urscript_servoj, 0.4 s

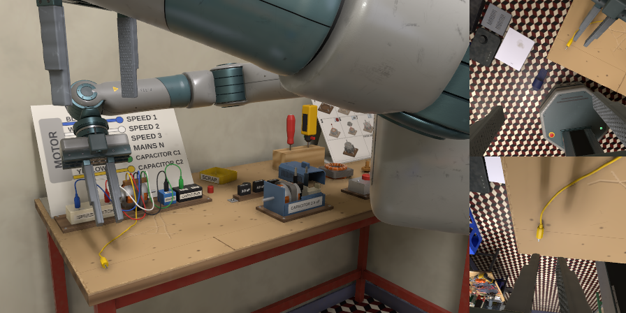R joints 82 14 -89 67 -60 86 -91, 601 30 887, -47 37 -81, -62 -79 0, 25. L joints 110 36 -81 113 -67 102 -99, 500 148 1133, 0 0 -100, 0 -100 0, 128. Torso joints 663. Base. Camera 100 611 1174, 37 -90 -22, -92 -38 0
servoj([1.4380, 0.2508, -1.5515, 1.1768, -1.0515, 1.5058, -1.5886]) # right
rq_move(206) # right
servoj([1.9276, 0.6259, -1.4194, 1.9659, -1.1607, 1.7814, -1.7345]) # left
rq_move(0) # left
set_torso([0.663])
set_base([0.000, 0.000, 0.0000])

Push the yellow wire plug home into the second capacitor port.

servoj([1.3298, 0.1639, -1.5237, 0.9546, -0.9981, 1.5449, -1.7282]) # right
servoj([1.9276, 0.6263, -1.4190, 1.9670, -1.1599, 1.7809, -1.7337]) # left
set_base([0.000, 0.000, 0.0001])
